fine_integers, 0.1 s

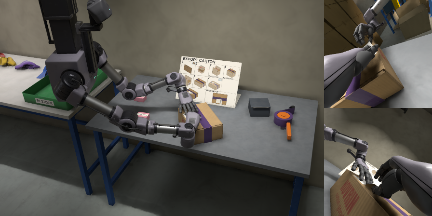R 638 13 912, 12 84 -53, 7 52 85, 22, tips 14 28 124, 22 64 125, 5 64 125, -11 40 66, -27 38 59. L 588 148 848, 9 -20 -98, -35 91 -21, 30, tips 56 -104 75, 30 -143 97, 5 -154 100, -20 -144 98, -44 -122 85. Base. Camera 719 -1645 2043, -13 84 -54, 99 11 -7
63826,1286,91241,1865,26821,14888,2171,1426,2771,12420,2201,6439,12544,500,6444,12494,-1128,3981,6594,-2709,3776,5897,58802,14771,84837,-5691,30194,-3244,3008,5600,-10356,7468,3026,-14277,9656,500,-15450,10018,-2003,-14394,9757,-4427,-12202,8537,0,0,0

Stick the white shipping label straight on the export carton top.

63538,-367,91338,1880,26849,14868,2412,1563,2560,12488,2222,6379,12552,500,6378,12491,-1134,3980,6605,-2720,3798,5852,58489,14981,84056,-5883,30401,-2640,1577,5580,-10365,7465,3026,-14077,9956,500,-14448,11136,-2003,-14094,10157,-4393,-12220,8525,-7,-2,-1
